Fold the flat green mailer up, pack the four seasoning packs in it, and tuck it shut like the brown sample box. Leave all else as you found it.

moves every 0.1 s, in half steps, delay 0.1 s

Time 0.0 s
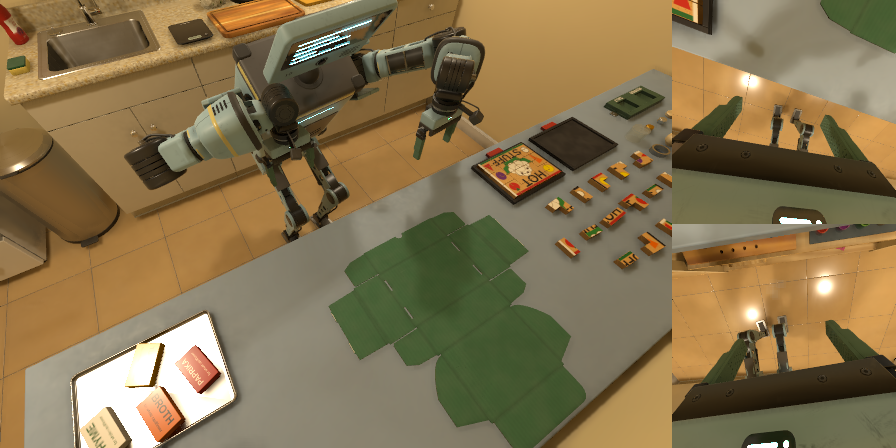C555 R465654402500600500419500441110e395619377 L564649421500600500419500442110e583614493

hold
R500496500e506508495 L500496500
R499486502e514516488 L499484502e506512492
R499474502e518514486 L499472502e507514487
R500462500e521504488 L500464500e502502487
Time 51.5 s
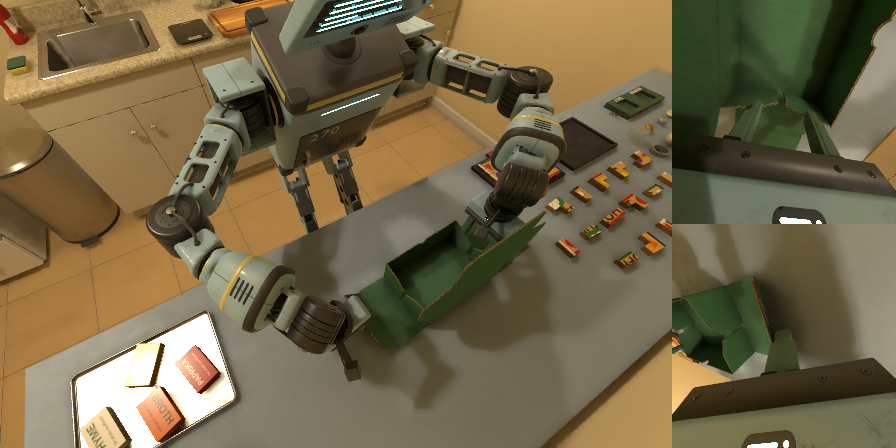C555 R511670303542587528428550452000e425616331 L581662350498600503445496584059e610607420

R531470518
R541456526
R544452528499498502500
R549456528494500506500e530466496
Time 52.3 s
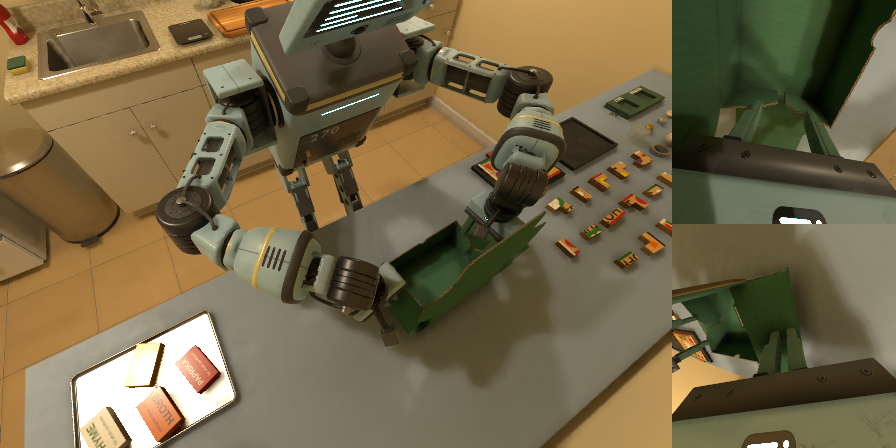C555 R527657313540590520426544450012e433609330 L581662350498600502445497584059e610607420

R540506514465506508521
R537512512465506508500
R531516511465506508507e535472504
R526522508465506508500e536474505
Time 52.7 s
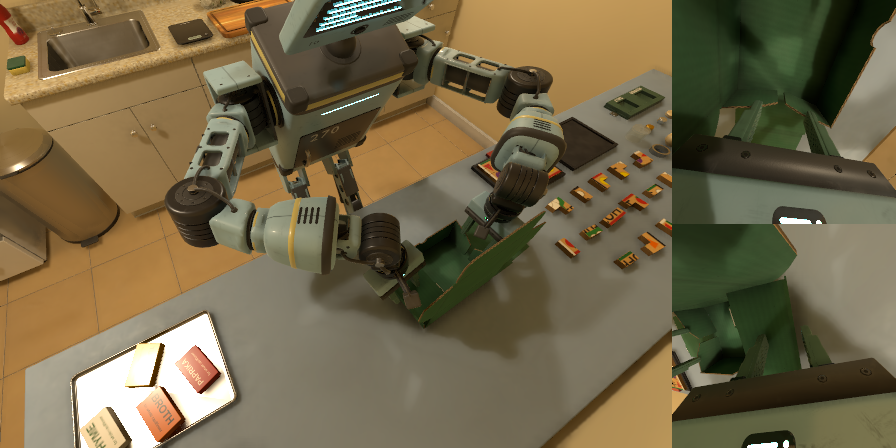C555 R535658317535594495421526444047e440603330 L581662350498600503445496584059e610607420

R522528506464506507503
R515536502465506505500
R508540498467506502500
R498544492470504499500
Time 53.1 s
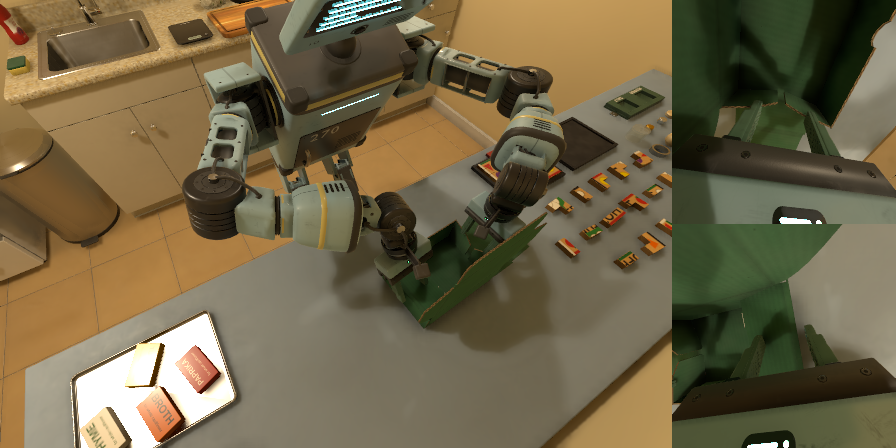C555 R539663319530590468418507443056e447599331 L581661350498600502445497584060e610607420

R489546487476502498482
R484540484488502497500e490516497
R481528485
R486514488500500500500
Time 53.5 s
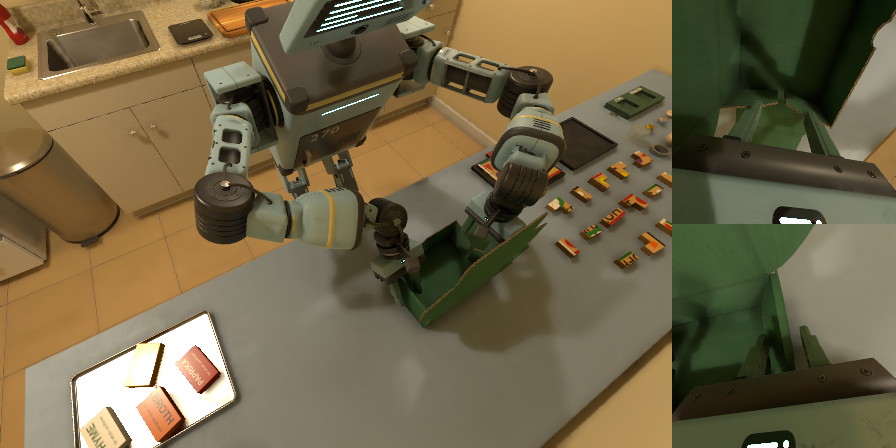C555 R538671317532582452417500445038e448602331 L581662350498600502445497584060e610607420

hold
hold
R501502498502500501476
hold
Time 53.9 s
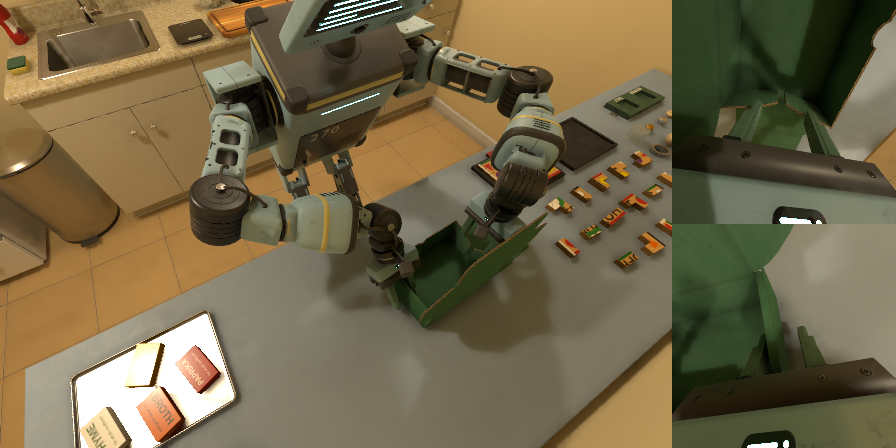C555 R536672316532582452417500445038e446603331 L581662350498600502445497584060e610607420

hold
hold
R496502491499502502492
R496506491
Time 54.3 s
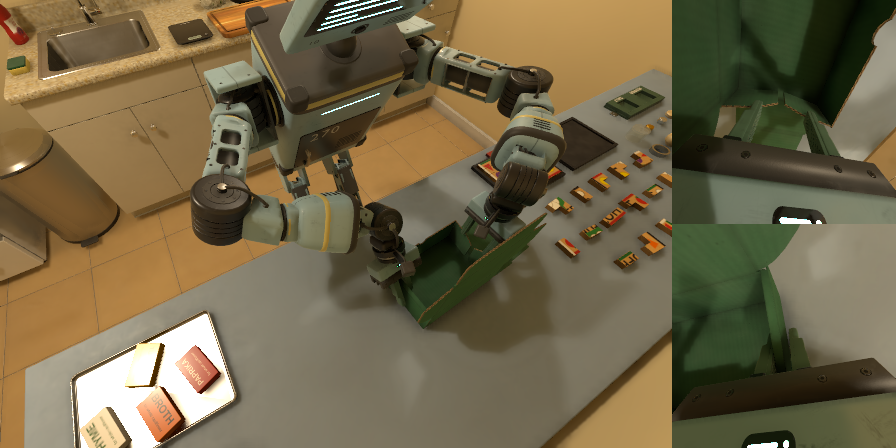C555 R537672317533582453417501444016e447603331 L581662350498600502445497584059e610607420

R497510494
R497514494
R497518494
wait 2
R492518491497502505509
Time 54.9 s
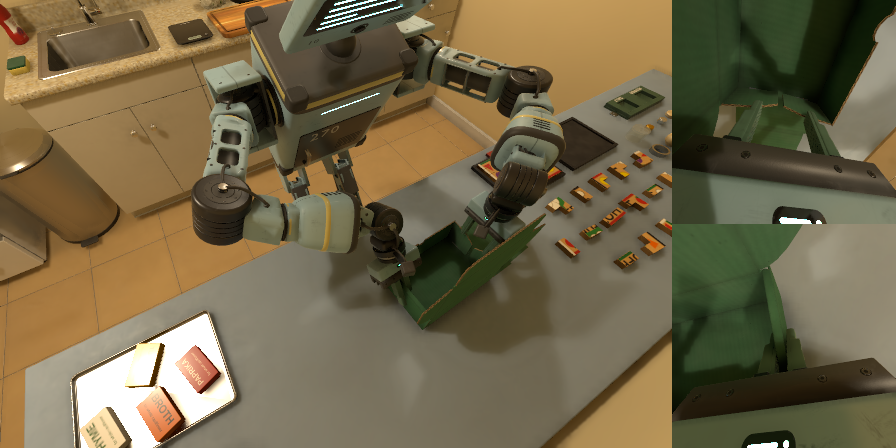C555 R537672317532582452417500445009e447603331 L581662350498600502445497584060e610607420

R486518488493504512500
R486516488491506516500
R488506489492506514500
R489506487494506510500
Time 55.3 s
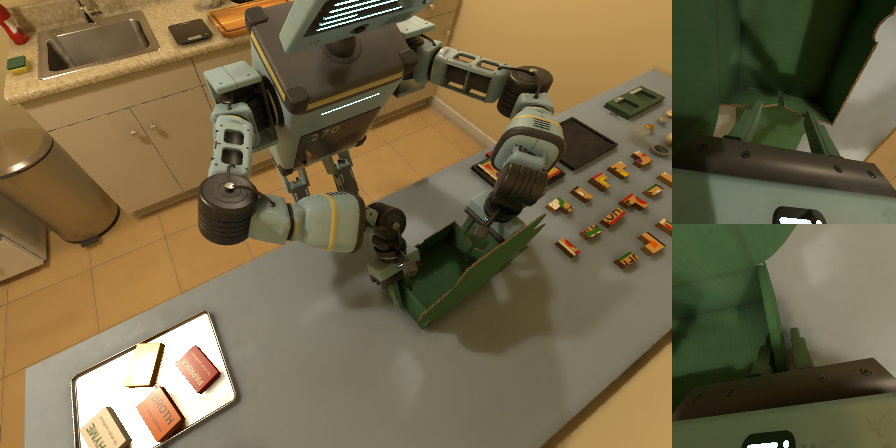C555 R535674316525582449416492446020e449603331 L581662350498600502445497584060e610607420

R489508487
R489516487
R490526490498502503500
R490534490e503510499
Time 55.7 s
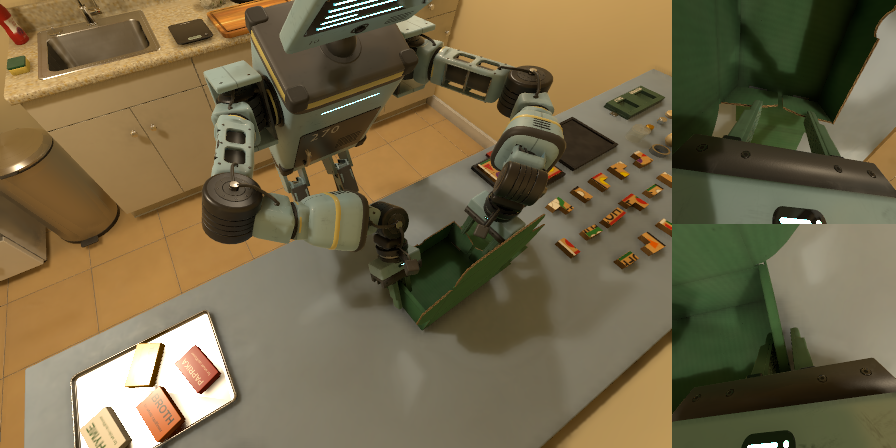C555 R535674316523581447416490447020e451603331 L581661350498600502446497584060e610607420

R490542490e507512500
hold
R490540490
hold
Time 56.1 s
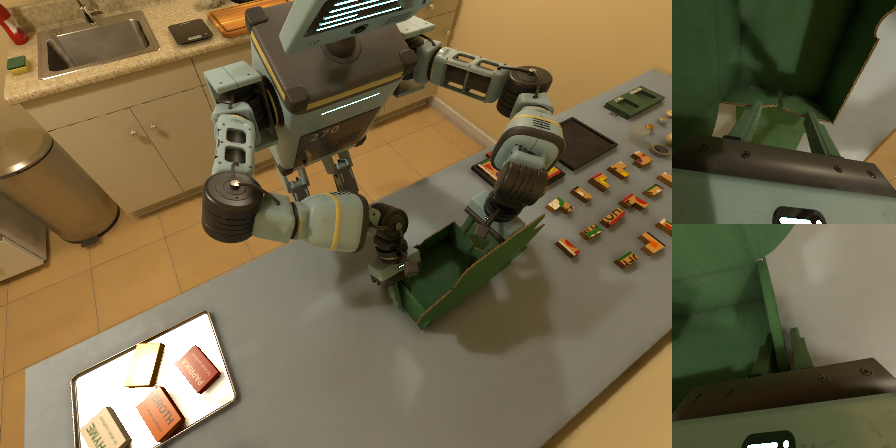C555 R535675316523582448416490447020e451603331 L581661350498600502445497584060e610607420

hold
R493526489
R495516488493502505500
R498506487
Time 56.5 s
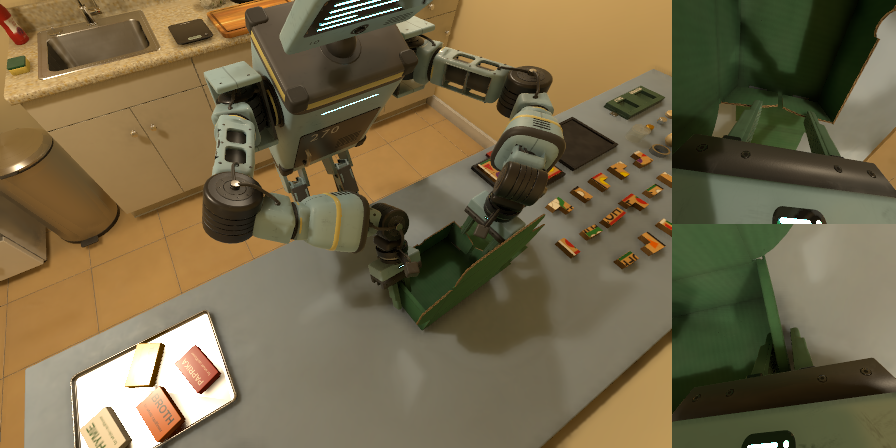C555 R535675316522583449416490447020e452603331 L581662350498600502445497584060e610607420

R500498488
hold
hold
R498510487
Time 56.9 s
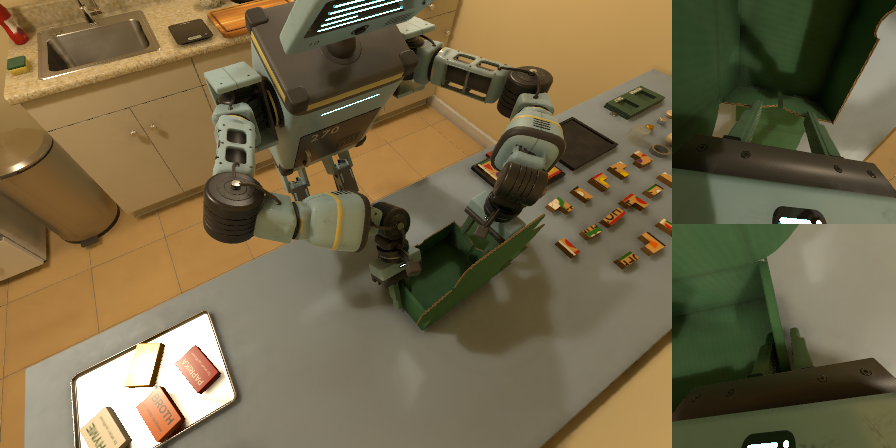C555 R535674316522583448416489447020e452602331 L581662350498600502445497584060e610607420

R498520487
R498530487
R497538489
R497540489
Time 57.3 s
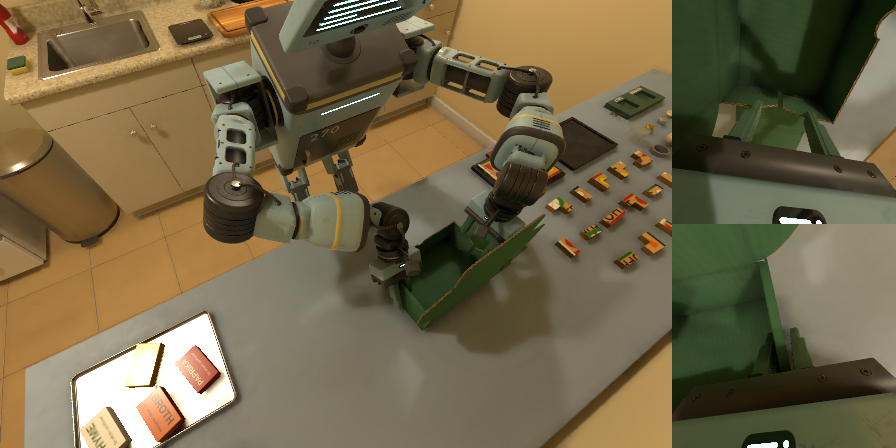C555 R535674316523582447416489447019e452603331 L581661350498600502445497584060e610607420

hold
hold
hold
hold
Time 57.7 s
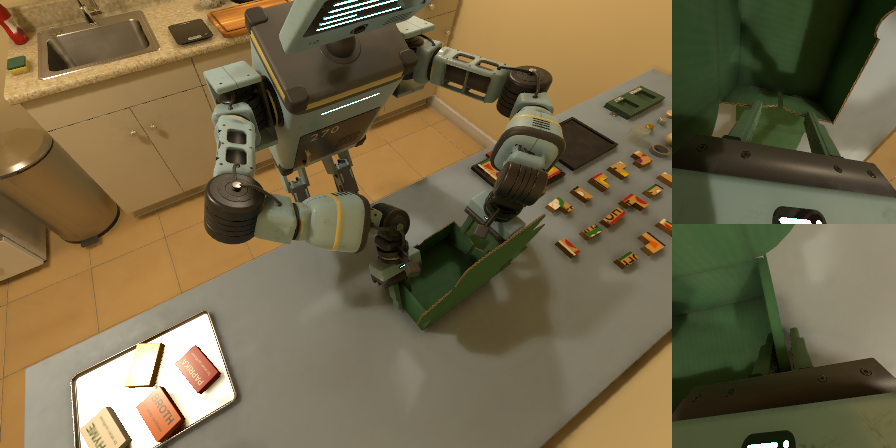C555 R535675316522583448416489447019e452604331 L581661350498600502445497584060e610607420

hold
hold
hold
L505494503504496500500
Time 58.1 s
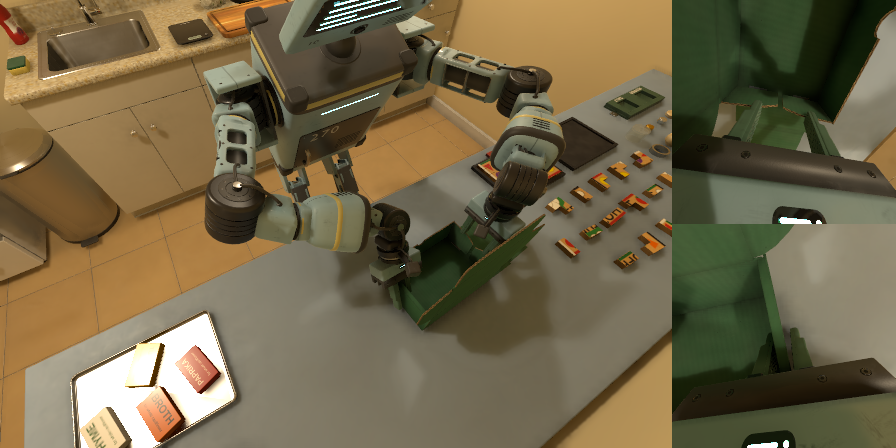C555 R535675316521583448416489447019e452604331 L581661350498600502445497584060e610607420

L511468509504490500497
L519464515500478500500
L525480521498468499484e522484529
R498532487 L530494524499464497500e523486532
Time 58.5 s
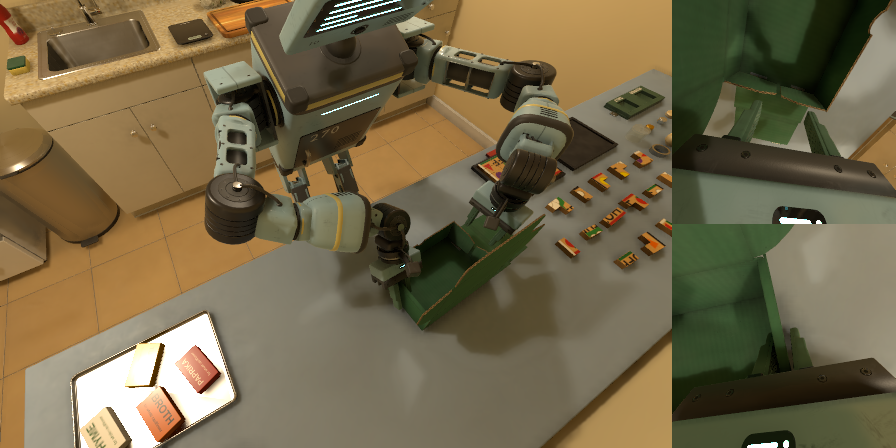C555 R535675316521583448416488447019e452603331 L584656354498600502435497576060e612605423

L530498524499462497472e524490535
L529502526500462500500
L529502526500464500487
L529502521501464498500
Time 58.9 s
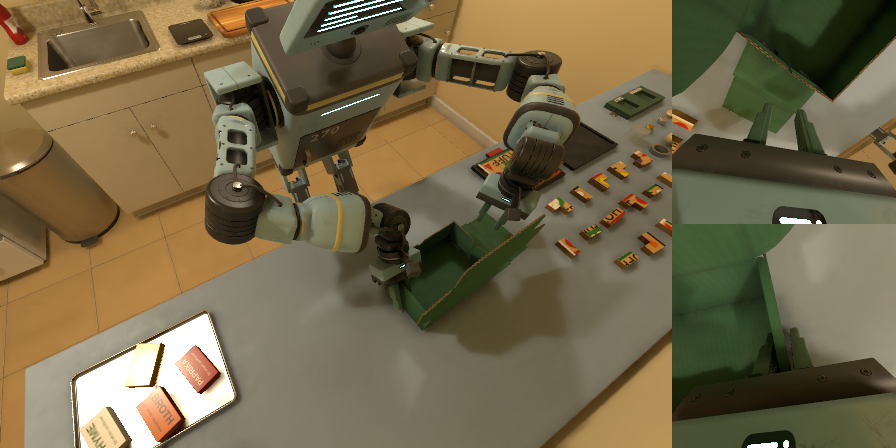C555 R535675316521583448416488447019e452604331 L590655360498600501416498555026e617603430

L530506520501464498492
L531510518501462498500
L532514516501462498488
L533518515500464500500
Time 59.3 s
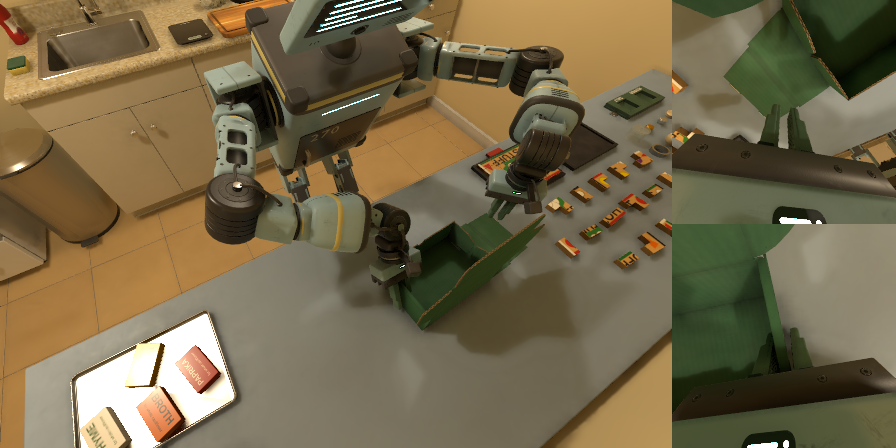C555 R535675316521583448416488447019e452604331 L596656365500600500404500529006e621603437

L535520511500464500500e513504526
Re511510502 L534522508500464500500e510502519
L535526504500464500500e507504516
L537528503501462498500
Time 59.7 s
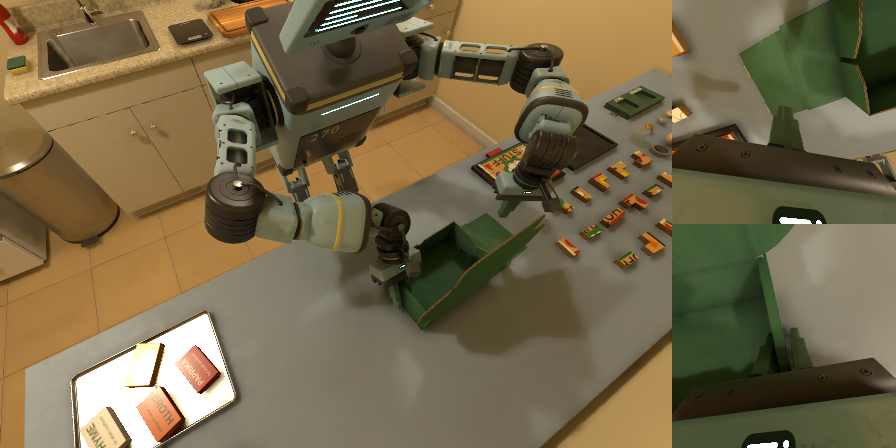C555 R535675316521583448416488447019e452603331 L603659369500600500400500501000e624604442

L535530504501462498500
L535530504500464500500
L537530503500464500500
L537530503500462500500
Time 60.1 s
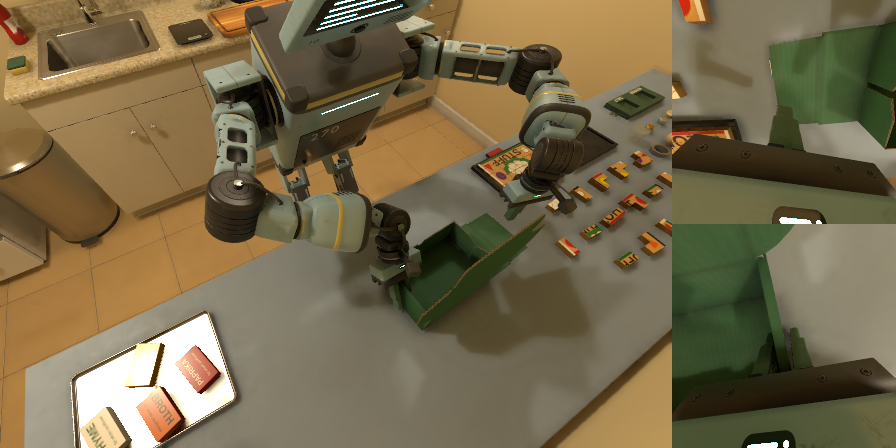C555 R535675316521583448416488447019e453603331 L611665370500600500404500473000e625607445

L535532504500464500500
L531544502500468500500
L527556502500472500500
L514552499500484500500
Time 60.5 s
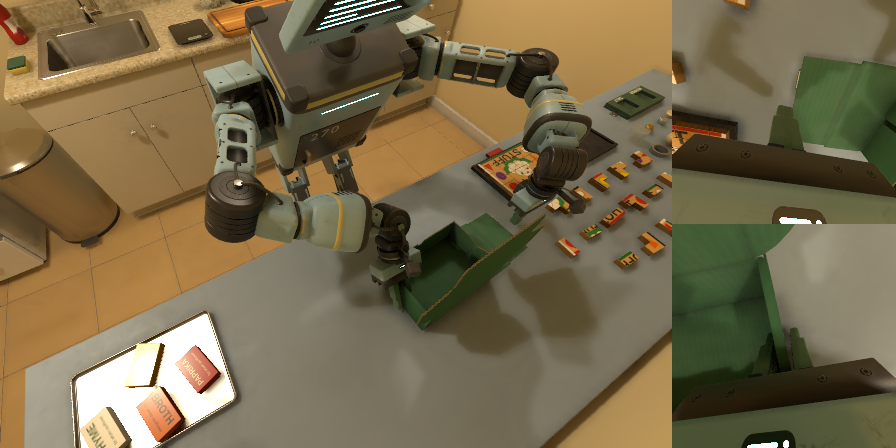C555 R535675316521583448416488447019e453603331 L618673372500600499414500449000e626610448

L506542497e499510497
L503524495
hold
hold
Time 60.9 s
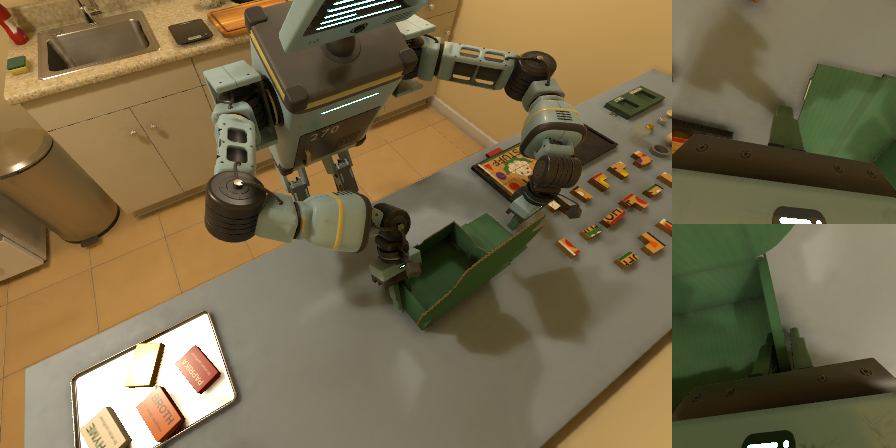C555 R535675316521583448416488447019e453603331 L619679372500600499417499445000e626613448

L492512493
L483510490
L473508487
L470508487
L480508491
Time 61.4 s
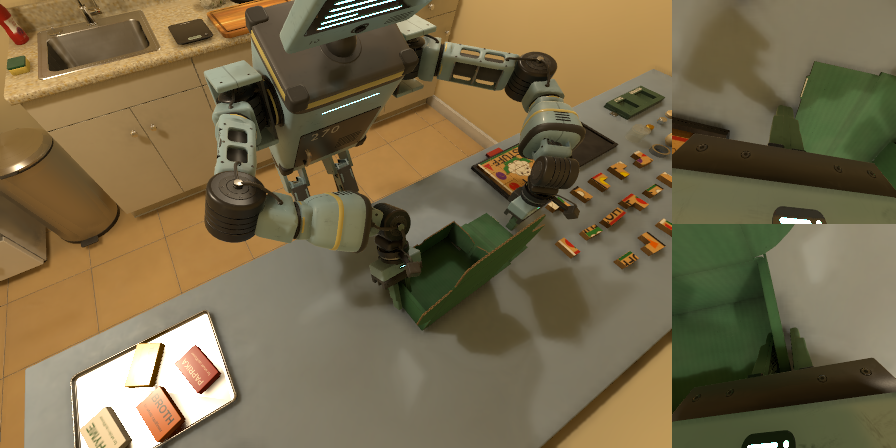C555 R535675316521583448416488447019e452603331 L617679371501600499417500444000e626613447

hold
hold
L490498494
L490490494
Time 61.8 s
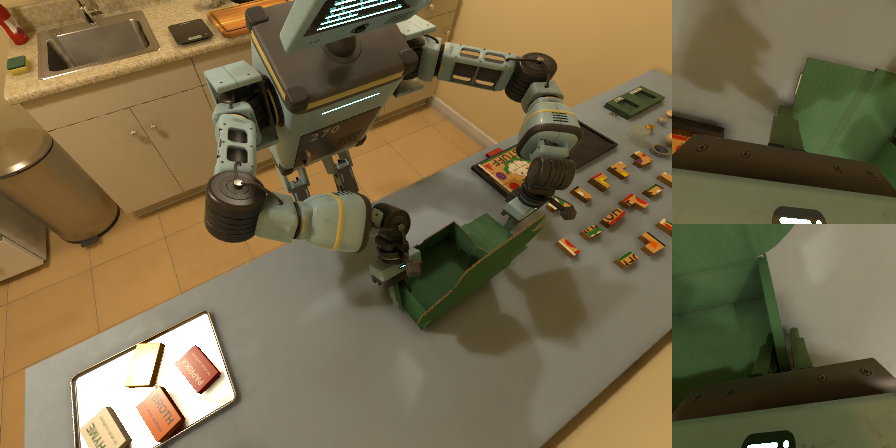C555 R535675316521583448416488447019e452603331 L616679371501600499417501444000e626613446

L489480491
L488474489499502506500
L481470485491502516500
L476470482484500528500
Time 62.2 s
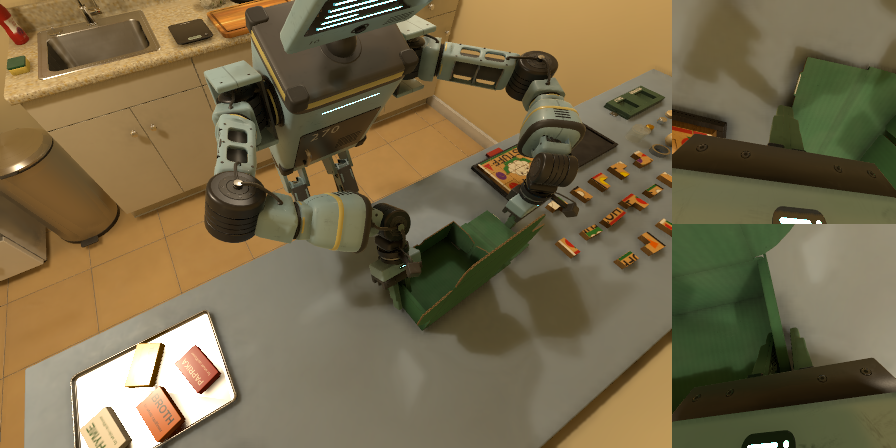C555 R535675316521583448416488447019e452603331 L615675371500600500417500445000e626611446

L474476481478500534500
L471486479477502535500
L467494474477504535500
L461502471477502535500e504520516
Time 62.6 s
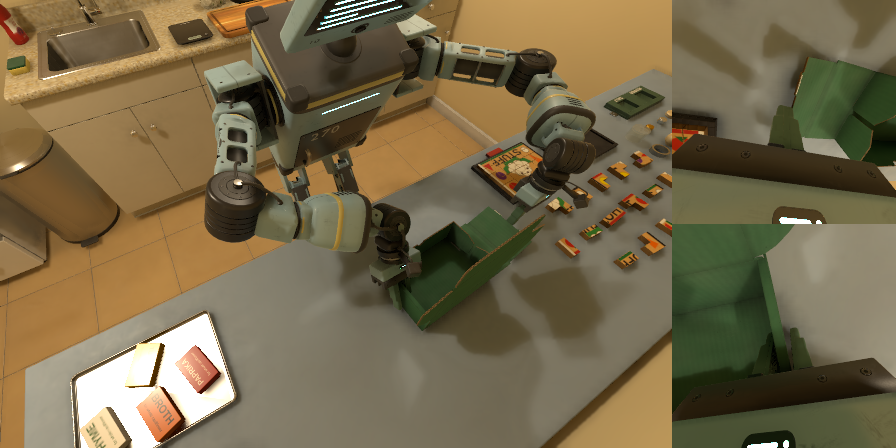C555 R535675316521583448416488447019e452603331 L613669369480597486420476446000e628613453

L463512472480500530500
L467514474484500523500
L467508477490502517500
L468492475494502510500
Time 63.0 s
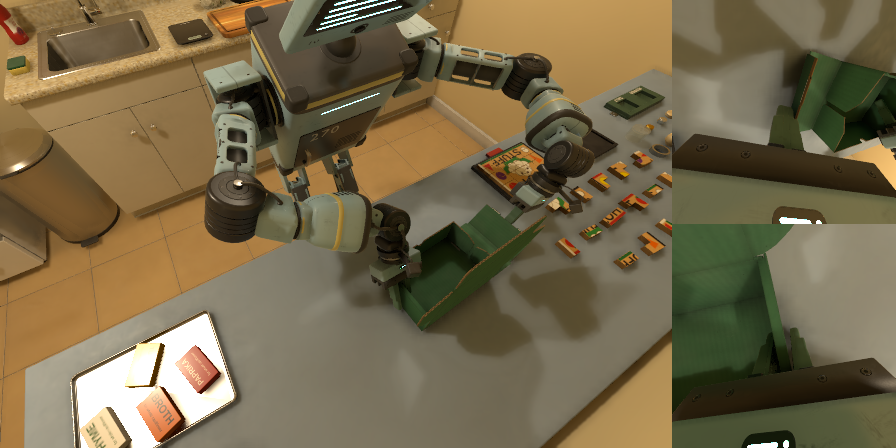C555 R535675316521583448416488447019e453603331 L605670364460587473427451452000e629618456

L461474471
L461460471
L460454470502500497500
L455456465504500493500
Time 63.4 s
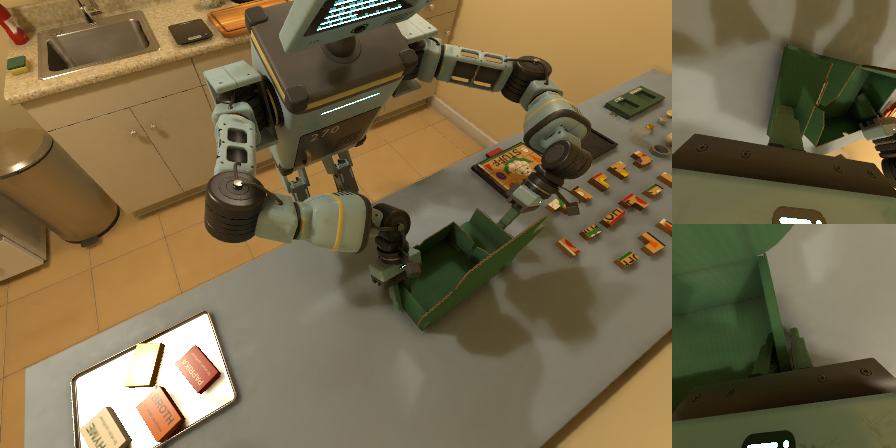C555 R535675316521583448416488447019e453603331 L598664360456585471429447453000e628617452

L455468462503498483500e486464457
L459484463499496474525
L465496464496496467500
L469504466495494465540
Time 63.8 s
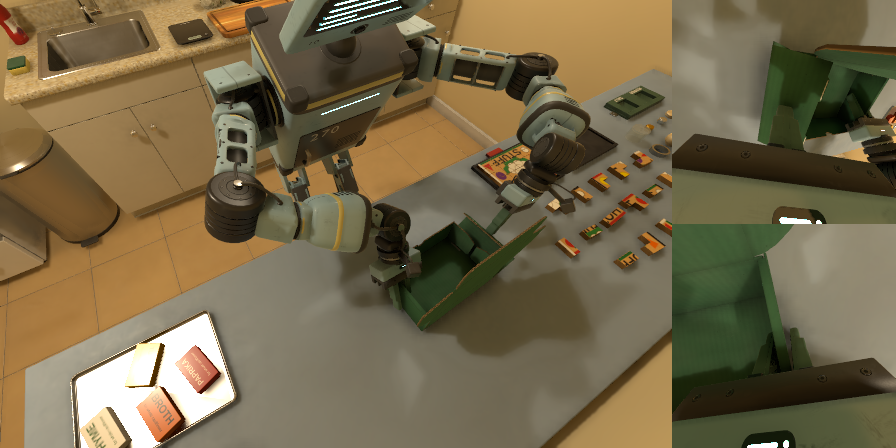C555 R535675316521583448416488447019e453603331 L589657353468590471424457451001e625610444

L472510468493492464528
L476516470494494462522
L480522475494494462500
L485528478493494464503
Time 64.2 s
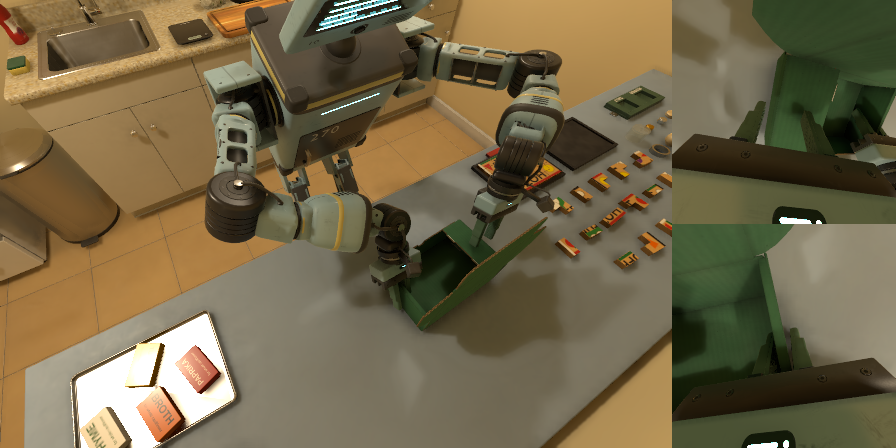C555 R535675315521583448416488447019e453603331 L582658347495594465417477449052e620605434

L492536482490494464500e474488464
L498542487488494465500
L509546496487494470500
L517548503488496477484
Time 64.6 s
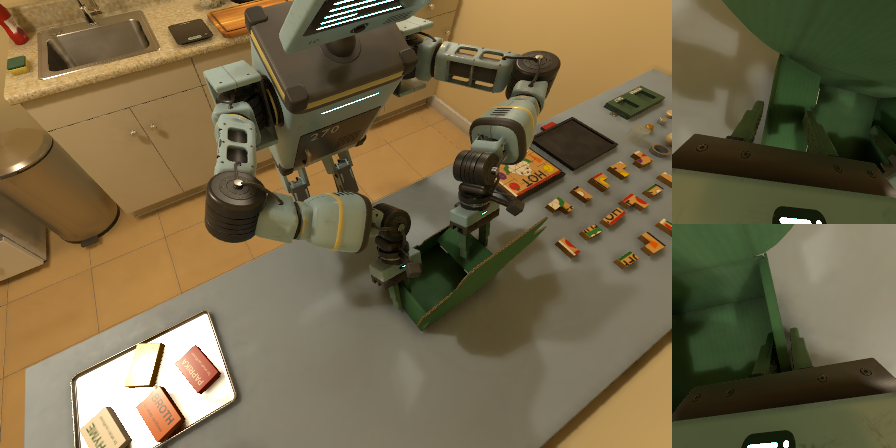C555 R535675315521583448416488447019e453602331 L579664344522588458416495446055e614602426

L522538506491498488500
L523530509
L518516506500500500500
hold
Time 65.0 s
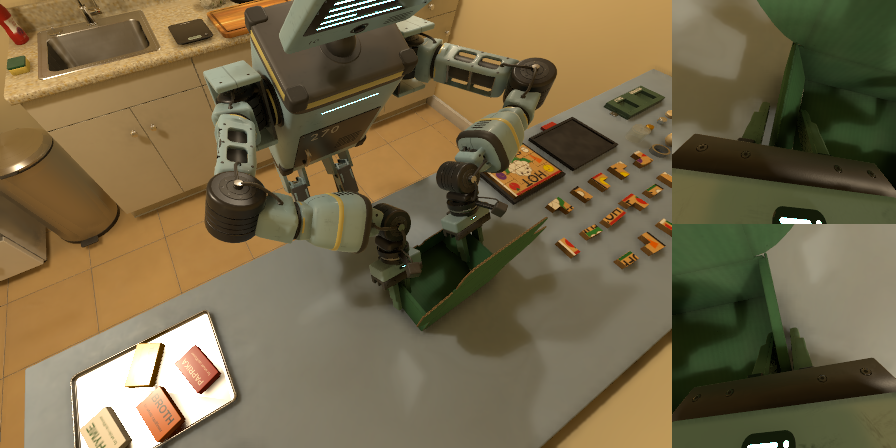C555 R535675315521583448416488447019e453602331 L582671345532582452417500445040e615606427

hold
L507508500503500499474
hold
hold
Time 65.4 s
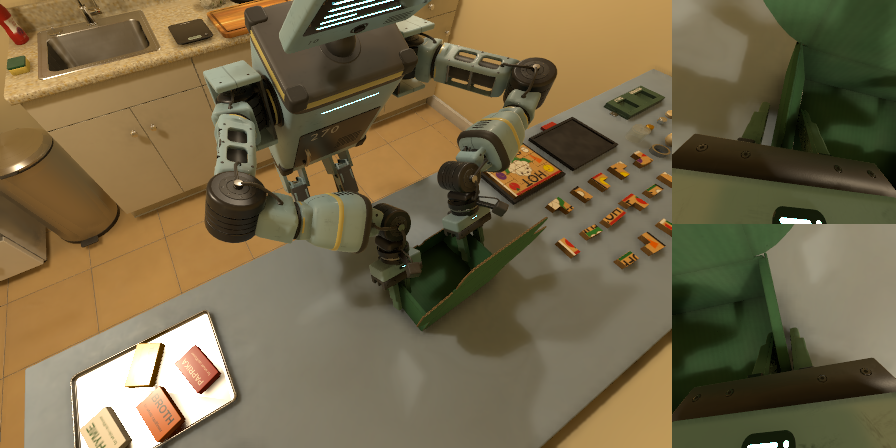C555 R535675315521583448416488447019e453602331 L583671346531581451416499445039e616607427

hold
hold
hold
L510502499503498499492
